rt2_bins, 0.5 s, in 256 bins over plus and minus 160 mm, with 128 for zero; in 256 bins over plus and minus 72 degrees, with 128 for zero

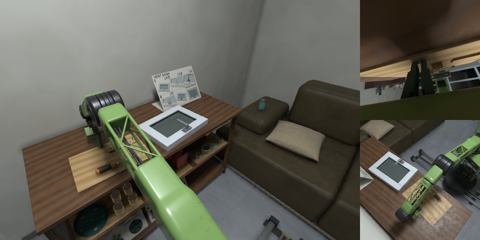R 929 258 13, -70 -9 -71, 12 -99 0, 8. Camera 20 158 738, 75 -35 -56, -42 -91 0

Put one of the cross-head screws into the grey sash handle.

0 127 120 177 136 123 137 254
